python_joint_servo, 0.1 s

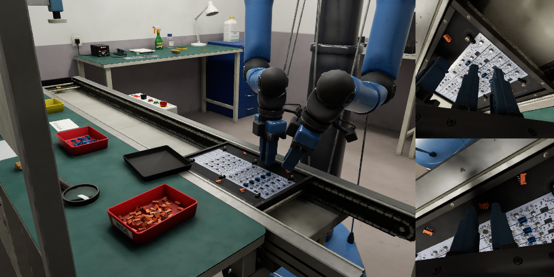R joints -39 1 101 0 -103 67, 362 13 805, 0 0 -100, 47 88 0, 20. L joints -1 4 103 26 -110 -61, 439 117 853, -8 -41 -91, 93 30 -21, 20. Torso joints 692. Base. Camera 1154 443 1215, -72 -59 -37, -64 77 0
right.servo_j([-0.683, 0.023, 1.769, -0.003, -1.792, 1.175])
right.gripper.move(0.020)
left.servo_j([-0.016, 0.069, 1.802, 0.456, -1.914, -1.059])
left.gripper.move(0.020)
torso.move(0.692)
base.move(0.000, 0.000, 0.000)

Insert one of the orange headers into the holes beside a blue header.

right.servo_j([-0.683, 0.021, 1.761, -0.003, -1.782, 1.174])
left.servo_j([-0.016, 0.069, 1.803, 0.456, -1.914, -1.060])
